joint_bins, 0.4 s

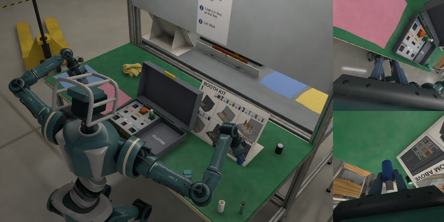R joints 117 100 -93 103 -110 98 -130, 350 -611 940, 27 -34 -90, 79 61 1, 31. L joints 141 74 -122 99 -49 94 -152, 392 330 994, 0 -47 -88, 1 -88 47, 30. Torso joints 246. Base. Camera -728 -761 2094, 68 35 -65, 46 -89 1

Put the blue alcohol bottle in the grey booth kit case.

122 120 139 172 144 144 164 64 128 128 128 128 128 128 128 70 128 128 128 128
